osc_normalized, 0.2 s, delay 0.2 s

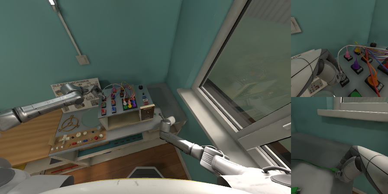R 600 -208 776, 47 17 -87, 34 -94 0, 0, tips 17 38 134, 18 61 135, 7 47 74, -11 44 65. L 666 357 1040, 3 -45 -89, -100 0 -3, 0, tips 17 -40 134, 18 -61 135, 7 -48 67, -11 -46 60. Base. Head 0 49. Camera 134 3 1636, 66 0 -75, 0 -100 0

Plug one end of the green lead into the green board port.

[-0.023, -0.005, 0.097, 0.001, -0.010, 0.000, 1.00, -0.004, -0.014, 0.004, -0.002, 0.015, 0.002, 0.000, 0.001, -0.017, 0.000, 0.005, -0.012, 0.000, -0.002, -0.006, 0.000, 0.000, 0.000, 1.00, -0.032, 0.214, 0.063, -0.034, -0.206, 0.069, 0.000, 0.000, 0.032, 0.000, 0.007, 0.044, 0.000, 0.000, 0.000, 0.000, 0.000]
